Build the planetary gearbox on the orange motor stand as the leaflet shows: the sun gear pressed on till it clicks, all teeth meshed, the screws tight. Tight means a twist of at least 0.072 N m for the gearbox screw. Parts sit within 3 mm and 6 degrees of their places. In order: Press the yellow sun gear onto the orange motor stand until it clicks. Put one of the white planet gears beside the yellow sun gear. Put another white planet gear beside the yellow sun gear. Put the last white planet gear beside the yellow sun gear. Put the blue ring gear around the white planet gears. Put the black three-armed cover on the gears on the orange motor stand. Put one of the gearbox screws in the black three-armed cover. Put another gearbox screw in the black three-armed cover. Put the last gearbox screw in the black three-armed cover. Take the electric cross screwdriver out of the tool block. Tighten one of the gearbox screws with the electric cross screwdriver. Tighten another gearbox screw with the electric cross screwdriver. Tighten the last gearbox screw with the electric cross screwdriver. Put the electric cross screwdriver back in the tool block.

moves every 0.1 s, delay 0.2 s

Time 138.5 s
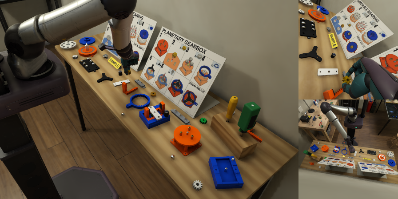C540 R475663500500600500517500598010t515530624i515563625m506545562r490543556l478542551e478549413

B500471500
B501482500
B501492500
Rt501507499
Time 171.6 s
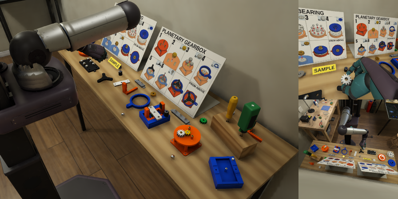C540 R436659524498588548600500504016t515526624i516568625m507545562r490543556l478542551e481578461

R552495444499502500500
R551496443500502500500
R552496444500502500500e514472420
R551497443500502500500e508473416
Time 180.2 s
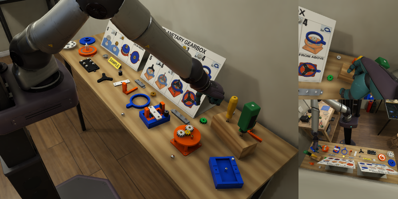C540 R557646425496598519596499529031t515515624i515578625m507544574r490540566l479539559e475535378

R542497535486481491500
R542503536487481490500
R540511534487481490500
R538518533488481489500
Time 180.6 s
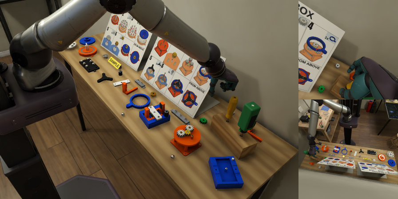C540 R571643435501600503587498549031t515515624i515578625m507544574r490540566l479539559e482538391

R535526530488481488500
R532533528489480487500
R527540524490480486500
R522545520491480486500
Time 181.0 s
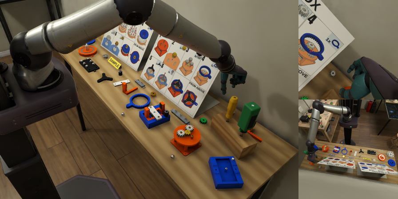C540 R584647445512599491575497566031t515515624i515578625m507544574r490540566l479539559e490550400

R516549515491481486500
R512552511492482486500
R507551507493484487500
R504548504495486488500
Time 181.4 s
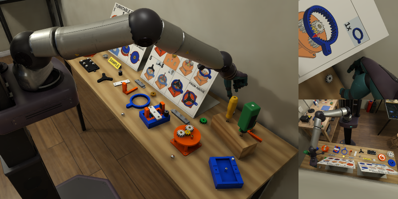C540 R593661452528595484558496581031t515515624i515578625m507544574r490540566l479539559e496567403

R501538502497490491500
R499529500
R499517500499497497500
hold
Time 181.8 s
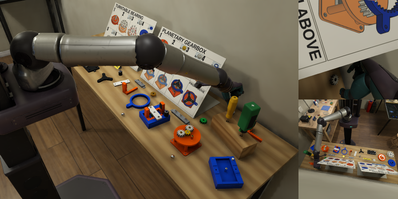C540 R596676454542589484544496590031t515515624i515578625m507544574r490540566l479539559e498583401

hold
hold
hold
R499502500
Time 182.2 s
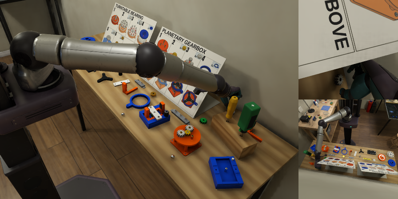C540 R596681454545588484541495591031t515515624i515578625m507544574r490540566l479539559e498588400

R499507500
R499511500
R499514500
R498514500
R498512500
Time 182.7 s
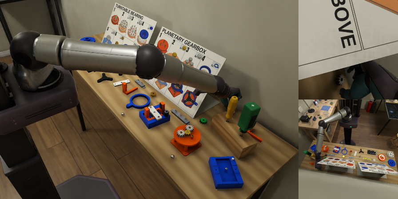C540 R596682454545588484541495591031t515515624i515578625m507544574r490540566l479539559e498590400

hold
R499504500
hold
Rt500507500i500494500
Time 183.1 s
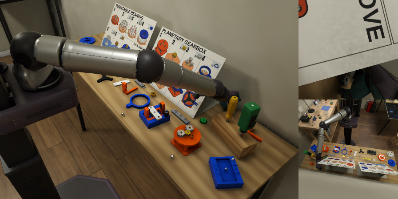C540 R596687454545588484541495591031t515515624i515578625m507544574r490540566l479539559e498594401

Rt500513500i500488500
Ri500488500
Rt500502500i500498500
Rt500504499i500495499m500500499r500500499l500500499
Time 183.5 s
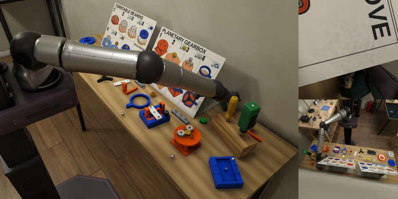C540 R596687454545588484541495591023t515521624i515572626m507544574r490540566l479539559e498594401

Rt501506498i501493498m500500497r500500497l500500497
Rt501508498i501492498
Rm500500497r500500497l501500497
Rt500505499i500496499m500500497r500500497
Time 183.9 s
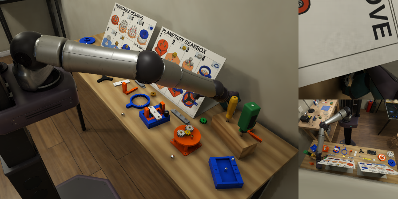C540 R596687454545588484541495591016t515525624i515568625m507544573r490540565l479539558e498595401

Rt500504500m500500497l500501498
Rm500500497r500501498
hold
hold
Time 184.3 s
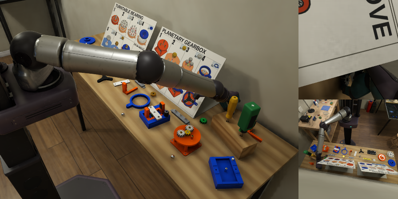C540 R596687454545588484541495591016t515525624i515568625m507544569r490540561l479540555e498595401

R499493500
R499486500
R498475499
R498466498
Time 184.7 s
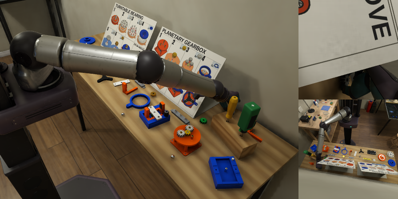C540 R596687454545588484541495591016t515525625i515568625m507544567r490541560l479540554e498594401

R495458494
R492451489
R485447481
R478446474501501500500
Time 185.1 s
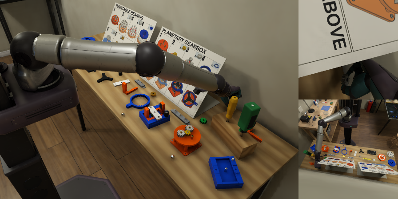C540 R596678453545588484541495591016t515525625i515568625m507544567r490541560l479540554e498585399

R466455468500502500500
R455465465500503500500t501505499m500500501
R446477463500505501500t501506498i501495499m499500500r500501500
R442484462500505501500t501507498i501494499m500500499r500501499l500500499
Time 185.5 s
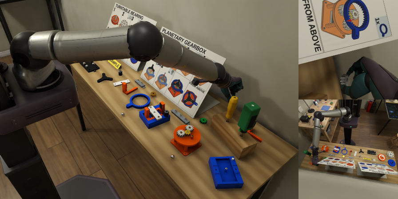C540 R591662447546588484542495591016t515525625i515567625m507544567r490541560l479540554e495567391

R441490459500506501500t500508499i501493499m500500498r499501498l500501498
R443494457500506501500t500508498i501492498m500500497
R446497453500505501500i501491498r500501498l500501498
R448500451500505501500m500501498r500501498
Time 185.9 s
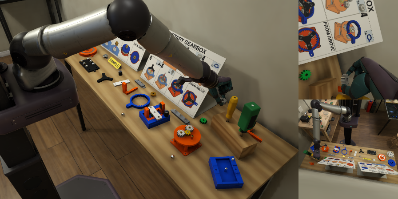C540 R574656435545588482546495589015t515526624i515568625m507544566r490542559l478541553e486549383

R450502448499505500500i501492498
R452504448499505500500
R455509451499504500500
R460514457500503501500
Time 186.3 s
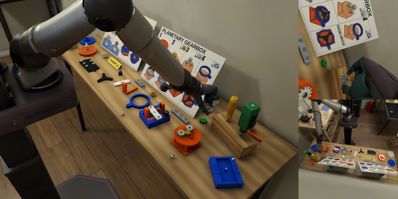C540 R557655420543588480551495586016t515526624i515567625m507545564r490543557l478542552e477541374

R470520468t500505499i500495499
R480525480t500503500i500497500m500499502r500500501l501499501
R489525489500501500500m500499503r500499502l501499502e504520487
R493522495i501496499r500499503
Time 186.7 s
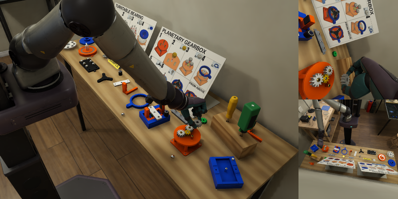C540 R544659406542588478555495584016t515525624i515567625m507545563r490543557l478542552e470540363

R496515497m500500502l500499502
hold
hold
hold
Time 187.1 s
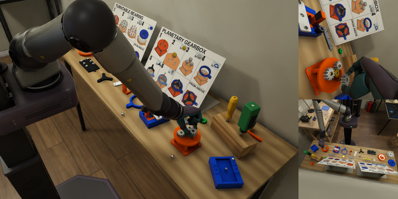C540 R541666403542588477555495583016t515525624i515567625m507544566r490542559l479540554e471546360

hold
R499502501
R499505501500501500500
R499508501
R499508501
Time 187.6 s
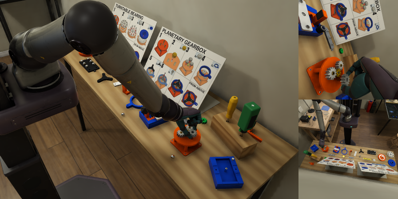C540 R541667403542588477555495583016t515525624i516567625m507544567r490541560l478540554e471547360

R499506500
hold
hold
hold
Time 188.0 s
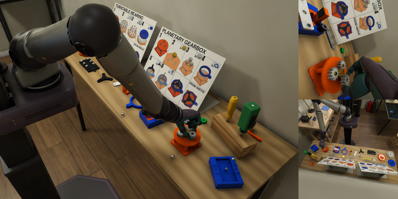C540 R541670403542588477556495583016t515525624i516567625m507544567r490541560l478540554e473548360

hold
R499501501
R499504501
R499506501
R499507500i500498499m500500501
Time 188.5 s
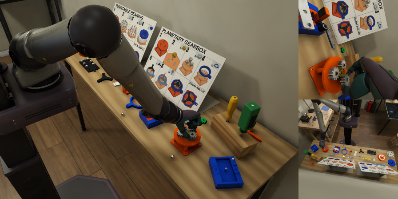C540 R541670403542588477556495583016t515525624i516567625m507544567r490541560l478540554e473549360

R498505500t500501500i500499500
Rt500499500i500501500m500500499
Rt500497500i500503500m500500499
Rt500495500i500505500
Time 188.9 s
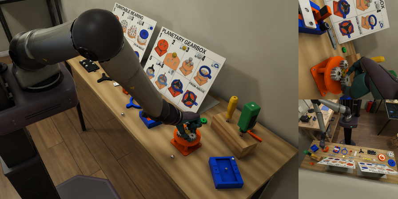C540 R541673403542588477556495583017t515524624i515568625m507544568r490541560l478540554e474551360

Rt500494500i500506500m500500504r500500502l500500502
Rt501496500m500500505r500499504l501499504
Rm500500506r500499505
Rr500499503
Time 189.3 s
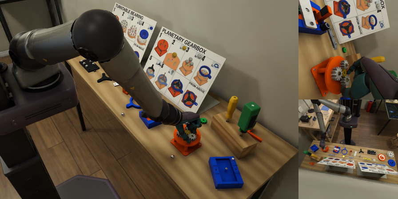C540 R541673403542588477556495583025t515519624i515574625m507544569r490541561l478540555e474551360

Rr500500502l500500502
hold
Rm500500501r500500501
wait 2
R499493500
R498486502
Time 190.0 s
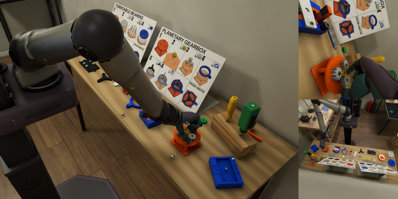C540 R541673403542588477556495583027t515518624i515575625m507544574r490540566l478539560e474551360

R494476508501502501500
R487470517501505502500
R478468531503509505500
R469472544504513507500
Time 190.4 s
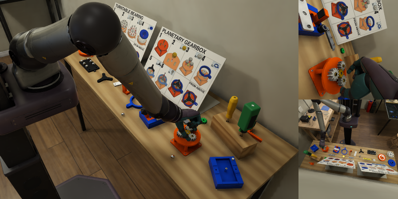C540 R541668404541588477557495582027t515518624i515575625m507544574r490540566l478539560e473548361

R462479552506516508500e503459565
R458485557506518509500e503466568
R456490557507519509500e503474565
R456494558507519509500e502481563
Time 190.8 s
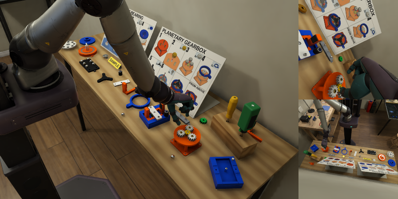C540 R531660417531592477568496574027t515518624i515575625m507544574r490540566l478539560e473534376

R456497558507519508500e503487559
R455501558508518508500e503494555
R455504557508518507500e505500551
R455508557509518507500e508507548
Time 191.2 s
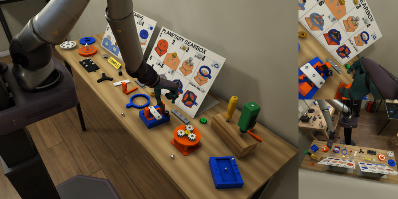C540 R518659436518596479582497558027t515518624i515575625m507544574r490540566l478539560e475527396

R456512556509518506500e512514546
R457516555510518506500e516522544
R458522554510518505500e520532543
R460528550510518505500e523541542
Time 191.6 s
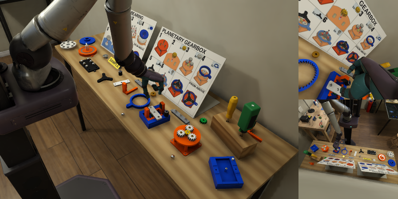C540 R504661455508599487591498540027t515518624i515575625m507544574r490540566l478539560e477529411

R467534541509516504500
R475536530507513503500
R484533518505509502500
R491527509
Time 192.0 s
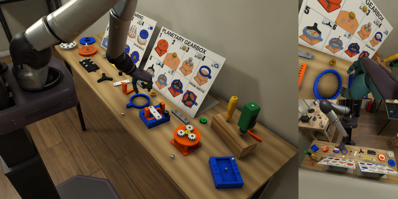C540 R492670471501600496597500522027t515518624i515575625m507544574r490540566l478539560e484540424

R496517503
R498508501501501500500
hold
hold
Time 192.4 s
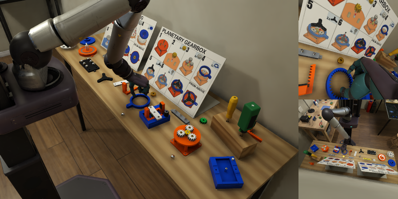C540 R489679474500600499599500517027t515518624i515575625m507544574r490540566l478539560e488551431

hold
R500500499
Ri500501500
Rt499494501i500509500m499501505r500500501
Rt498476500i501526497m498512524r500499512l501499505
Rt499460493i504543488m497546540r497523541l499507529
Rt501456482i505541484m498577529r496566545l494541545
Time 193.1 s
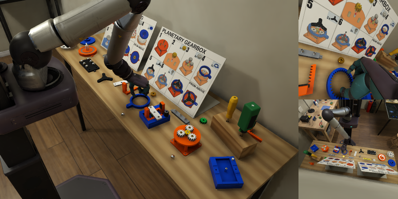C540 R489679474500600500599500516029t515517625i515577625m506544575r490540566l478539560e489552431

Rt500469482m499573507r498588522l489578524
Rt499485488i503513491l491577493
Rt500495495i501506496l496542482
Rt501498498r500509495l501513489
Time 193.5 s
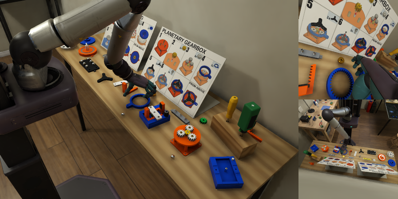C540 R489679474500600500599500516096t515470612i520624611m503615615r486599616l472579607e489552431

R499500499t501503503i500495505m501495505r500496505l503497504
R499504499t501511509i500488510m501489510r500489509l503492507
R499509499500499500500t500511509i500487510m500489510r500488509l502496504
R500514499t500510507i500493505m500495504r500494504l501497503
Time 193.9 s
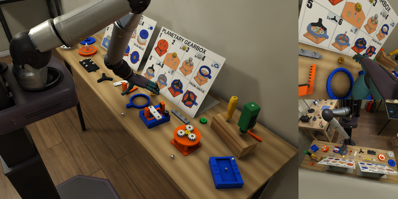C540 R489679474500600500599500516096t515465608i521629608m504629609r487629606l470621588e489552431

R500517499t500503503i500499501r500497502
R500517499t500498498i500498501m500498500e506519502
R499515499t500495496i500498501m500497502
R499510499t500500499
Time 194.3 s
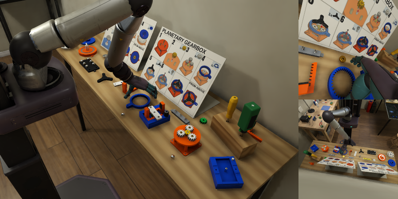C540 R489683474500600500599500517096t515477617i521618617m504619618r488618615l472615594e490555432

Rt500504502m500501500
Ri500497501m500499499
Rt500500501i500496503m500495503r500496503l500495504
Rt500510506i500490506m500488507r500489506l500489508
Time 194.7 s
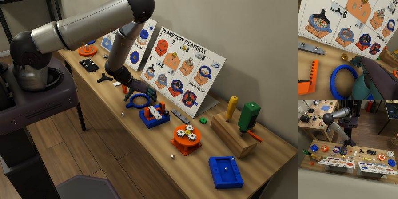C540 R489687474500600500599500517096t515476616i521616618m504617619r488617616l472614595e491560432

Rt500511506i500490506r500488505
Rt500511505i500487504m500488503r500488503l500489507
Rt500509503i500494502m499500500r500495501l500497502
Rt500507502i500499500m500500501r500497500l500498501
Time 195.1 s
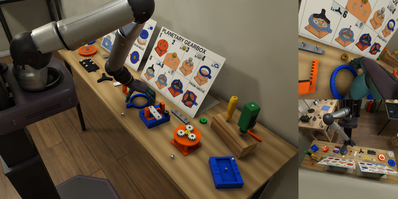C540 R489687474500600500599500517096t515484621i521607623m504608625r488607621l472605602e491560432

Rt500513503i500499500m500500501
Rt500517504i500497501m500496501r500499500
R500500499t501515504i500496501
Rt501516504i500492502m500495500r500497500l500498501
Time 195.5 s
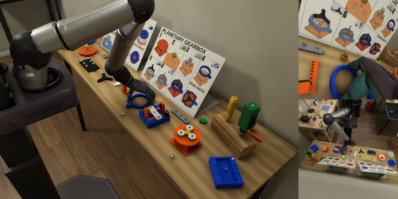C540 R489687474500600500599500517096t515489623i521601626m504605626r488601621l472600605e491560432

Ri500489503
hold
hold
hold
